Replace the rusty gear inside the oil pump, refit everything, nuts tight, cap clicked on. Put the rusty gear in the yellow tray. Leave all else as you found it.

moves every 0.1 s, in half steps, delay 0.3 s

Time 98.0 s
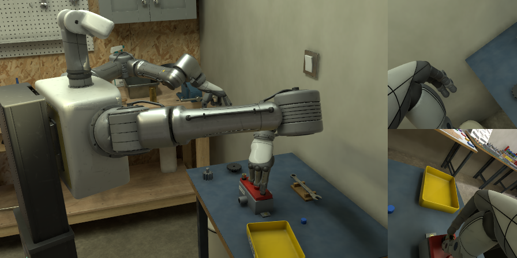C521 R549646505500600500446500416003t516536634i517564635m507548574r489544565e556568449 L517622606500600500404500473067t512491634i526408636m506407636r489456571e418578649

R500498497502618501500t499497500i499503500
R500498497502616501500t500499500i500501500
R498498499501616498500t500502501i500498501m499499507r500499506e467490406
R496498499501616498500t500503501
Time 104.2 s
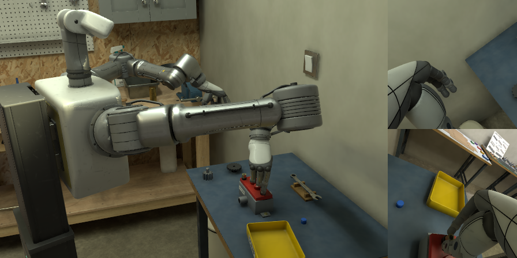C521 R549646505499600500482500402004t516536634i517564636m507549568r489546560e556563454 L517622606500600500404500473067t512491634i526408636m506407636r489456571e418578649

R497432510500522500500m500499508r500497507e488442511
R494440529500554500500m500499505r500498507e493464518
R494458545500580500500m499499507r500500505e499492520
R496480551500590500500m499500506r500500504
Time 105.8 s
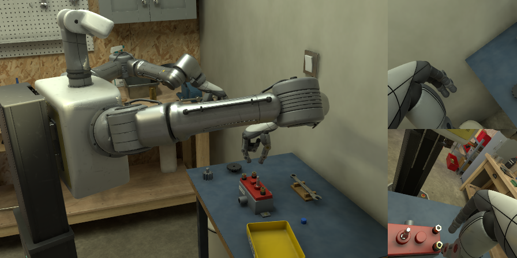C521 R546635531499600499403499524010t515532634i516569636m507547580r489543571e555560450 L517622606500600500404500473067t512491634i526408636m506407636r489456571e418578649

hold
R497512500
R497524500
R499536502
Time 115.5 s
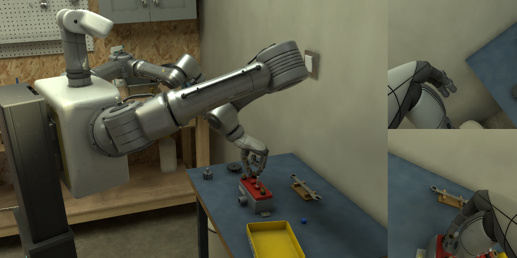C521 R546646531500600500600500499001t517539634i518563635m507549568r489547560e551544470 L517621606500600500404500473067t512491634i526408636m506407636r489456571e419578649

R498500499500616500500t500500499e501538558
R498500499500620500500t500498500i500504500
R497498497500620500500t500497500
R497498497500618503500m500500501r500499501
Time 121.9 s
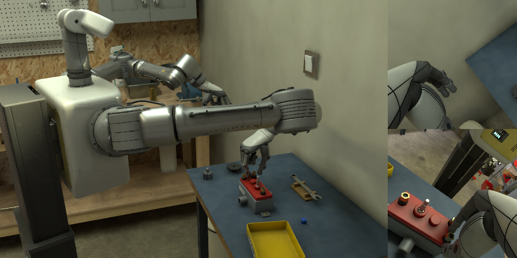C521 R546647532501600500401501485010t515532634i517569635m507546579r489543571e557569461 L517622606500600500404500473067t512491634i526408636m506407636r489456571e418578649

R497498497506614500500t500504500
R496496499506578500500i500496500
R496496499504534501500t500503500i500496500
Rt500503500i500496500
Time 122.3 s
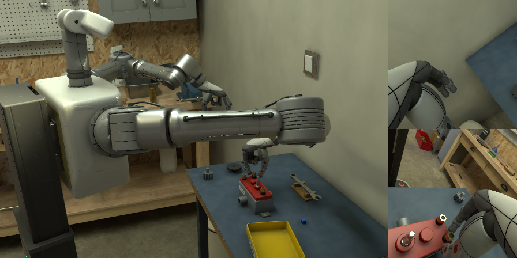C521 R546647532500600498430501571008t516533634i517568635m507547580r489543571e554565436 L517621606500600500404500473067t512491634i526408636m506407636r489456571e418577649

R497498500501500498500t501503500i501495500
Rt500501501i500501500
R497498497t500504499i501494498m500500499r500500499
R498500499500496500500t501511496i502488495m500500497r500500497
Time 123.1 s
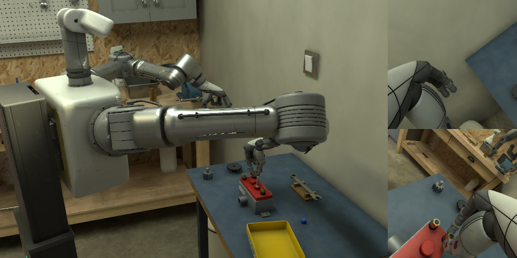C521 R546647531500600501449500586001t517538634i517563635m507547579r489543570e553563433 L517622606500600500404500473067t512491634i526408636m506407636r489456571e419577649

R497498500500384500500t501514495m500500497r500500497
R498498499498384499500t501514495m500500497r500501497e505502617
R498498499497382497500t501515495m500500497r500501497
R498498499498382496500t501515495m500500497r500501497
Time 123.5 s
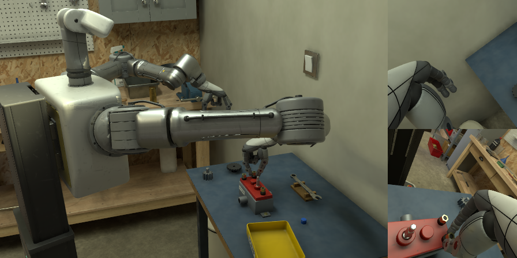C521 R546647532500600501403499524000t517539634i517562635m507548574r489543566e557570452 L517622606500600500404500473067t512491634i526408636m506407636r489456571e419577649

R498498499498384496500t501515495m500500497r500501498
R498500499498384496500t501515495m500500497
R500498500497382497500t501515495m500501498r500502499
R500498500498382496500t501515495e484464560
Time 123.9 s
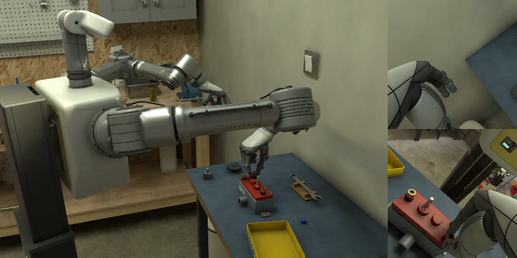C521 R546647532499600502412500453000t517538634i517562635m507548571r489544562e557569468 L517622606500600500404500473067t512491634i526408636m506407636r489456571e419578649

R500500500498384496500t501515495
R498498499500384497500t501515495m500500499
R500498500500382497500t501515495
R500498500500382497500t501515495
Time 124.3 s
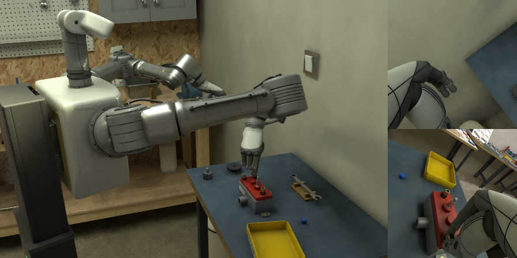C521 R546647531499600501486501401001t517538634i517562635m507549568r489547560e553561482 L517621606500600500404500473067t512491634i526408636m506407636r489456571e419577649

R500500500501382498500t501515495e494454482
R500500500501382498500t501515495
R498498499501384498500t501515495
R498498499501386498500t501513496i502486495
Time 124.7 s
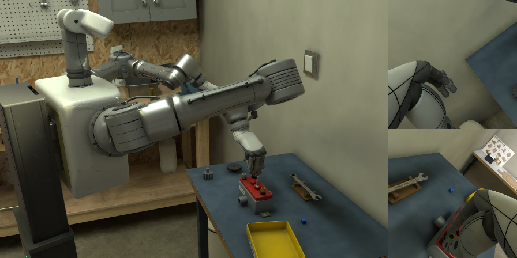C521 R546647531499600500564500423001t517539634i517562635m507549567r489547560e552553481 L517622606500600500404500473067t512491634i526408636m506407636r489456571e419578649

R498500499501422498500t501505498i501494498
Rt500500499i500501500
R497500500502530501500t500499500
R499498502502578501500i500501500e497522556
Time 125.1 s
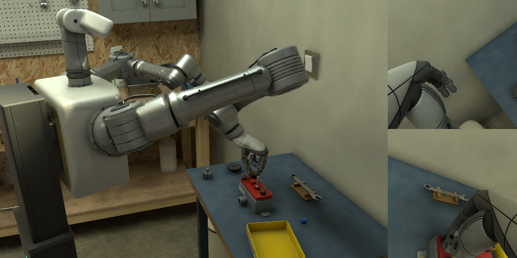C521 R546647531500600500600500494001t517538634i517562635m507549567r489547560e552546470 L517622606500600500404500473067t512491634i526408636m506407636r489456571e418578649

R500498500500604500500
R498500499500610500500t500499500i500502500
R497500497499612502500t499497500i499504500
R498500496499610502500i499504500
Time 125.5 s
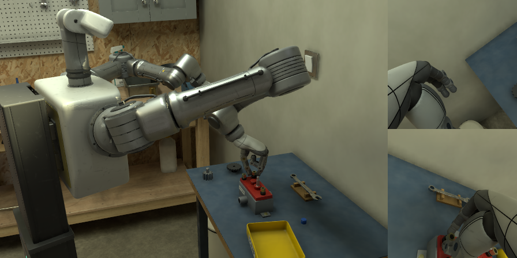C521 R546647532500600501597500475004t516536634i517564635m507549567r489547560e552548474 L517622606500600500404500473067t512491634i526408636m506407636r489456571e419578649

R497498497500608500500t500498500m500500501e503540521
R498500496500608500500m500500502r500498505
R498500499500608500500t500499500m500498508r500497507
R500500497500608503500m500499505r500497507
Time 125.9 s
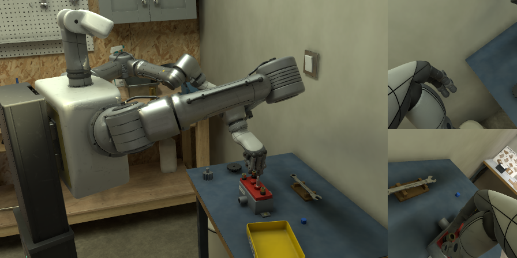C521 R546647532500600501551500414009t516533634i517568635m507549567r489547560e552556483 L517622606500600500404500473067t512491634i526408636m506407636r489456571e419578649

R500500497502608501500m500499508r500499506
R500500497502608501500e512530458
R498498496502608501500m499500505
R500498497502610501500t500501500i500498500m499501503r500500501
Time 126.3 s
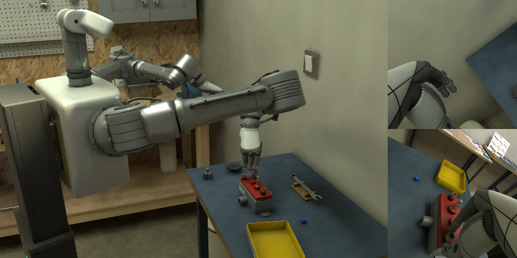C521 R546647532500600500466500406010t516532634i516569636m507547574r489543568e555566479 L517622606500600500404500473067t512491634i526408636m506407636r489456571e418578649

R500500497503610500500t501504500i501495500
R500500497503606500500i501494500m500500501
R498498496503572500500t501504500i501494500
R498498496502532501500t501504500i500500499
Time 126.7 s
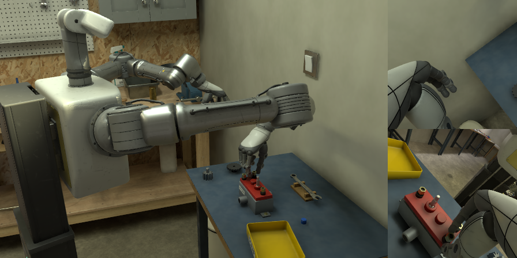C521 R546647532500600499409500458009t516533634i517568636m506547580r489543571e557570465 L517622606500600500404500473067t512491634i526408636m506407636r489456571e418578649

hold
Rt500501500i500495499
R497498500503496500500t500506498i501488498m500500498r500500498
R498498499501462498500t501513495i503482494m500500496r500500497
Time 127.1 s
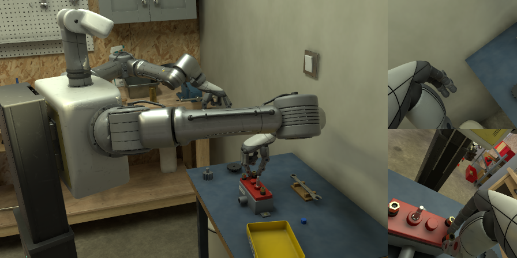C521 R546647531500600500400500500003t516537634i517565636m507547580r489543571e557571457 L517621605500600500404500473067t512491634i526408636m506407636r489456571e418578649

R498500499501418498500t501516494i503481493r500500497e498496577
R500500500498390499500t501516495m500500497r500500497
R499498502498384499500t501516495m500500497r500500497
R500498500498384499500t501516495m500500497r500500497
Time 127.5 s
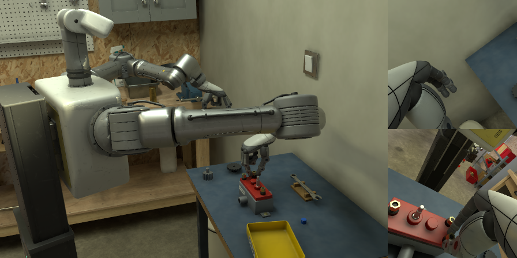C521 R546647531500600501402500482000t517538634i517562636m507547577r489543569e557570463 L517621605500600500404500473067t512491634i526408636m506407636r489456571e418578649

R498498499500384497500t501515495m500500497r500501497e485470571
R498498499500382497500t501515495m500500497r500501497
R498498499500382497500t501515494m500500497r500501497
R498498499498384499500t501516494m500500497
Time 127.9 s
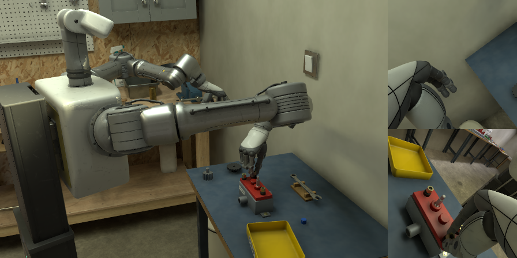C521 R546647531499600501438500422000t517539634i517562636m507547574r489543565e556568475 L517622606500600500404500473067t512491634i526408636m506407636r489456571e419578649

R500498500500384497500t501516494m500500497r500501498
R498500499500382497500t501516494m500501497e490458502
R497498500500384497500t501516494r500502499
R497498500498420499500t501516495
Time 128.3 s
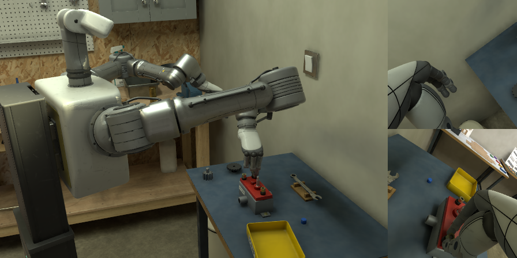C521 R546647531499600501526501403000t517538634i517562636m507548570r489545562e553558482 L517622606500600500404500473067t512491634i526408636m506407636r489456571e419578649

R497498500500466500500t500516495
Rt500515495
Rt500516494
Rt501513496i503485495
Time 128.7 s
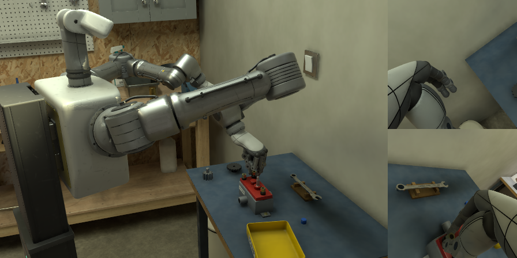C521 R546647531500600500580500441001t517538634i517562636m507549568r489547560e552552480 L517621606500600500404500473067t512491634i526408636m506407636r489456571e419578649

Rt500506498i501493498
R498500499t500499500i500500499
Ri499500500
R498498499t500499500i500500499
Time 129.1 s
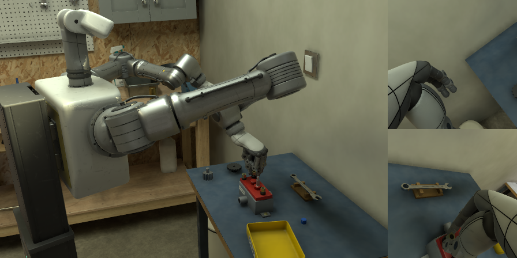C521 R546647532500600500581500441001t517538634i517562636m507549568r489547560e552552480 L517622606500600500404500473067t512491634i526408636m506407636r489456571e419578649

R498488499t500499500i500501500
R498476499500502500500t500498500i500502500
R497464497500518500500t499495500i499506500m500500502r500499502
R493456496500538500500m500498504r500498505
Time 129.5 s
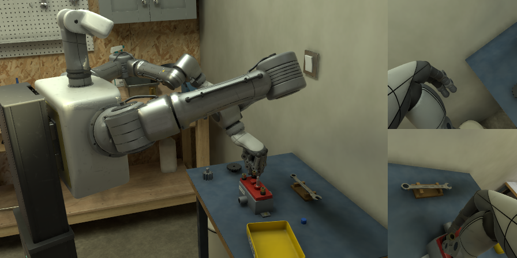C521 R546646532500600500581500441004t516537634i517564636m507549568r489547560e552551480 L517622606500600500404500473067t512491634i526408636m506407636r489456571e418578649

R491466495500566500500t500498500i500503499m500499504r500499506
R490486497500586500500m500499507r500499506e500520521
R490498497500598500500m500500505r500499505e496510526
R488498495500600500500m500501504r500498504e499510517
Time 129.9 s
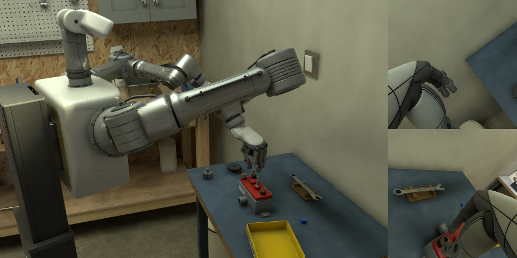C521 R545640531500600500572500431010t516532634i516569636m507548570r489546563e551549479 L517622606500600500404500473067t512491634i526408636m506407636r489456571e418578649

R487496494500600500500t500499500m500500502e506520500
R488498492502600501500m500500502e513532482
R490498494502600501500m500500502r500500501e516534466
R490498494502600501500i499499501m500500502e515528458
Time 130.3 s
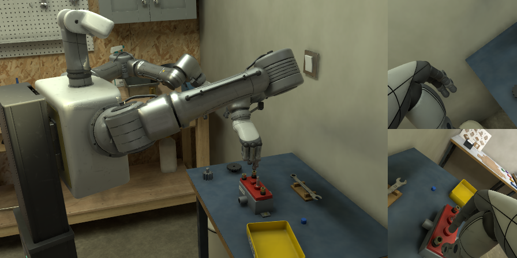C521 R543638531501600500515500401010t516532634i517570635m507547576r489544570e551551483 L517622606500600500404500473067t512491634i526408636m506407636r489456571e419578649

R490498494502600501500m500500502e514522446
R490498494502600501500e514526434
R488498492502600501500e513528422
R488498492502600501500e509520416
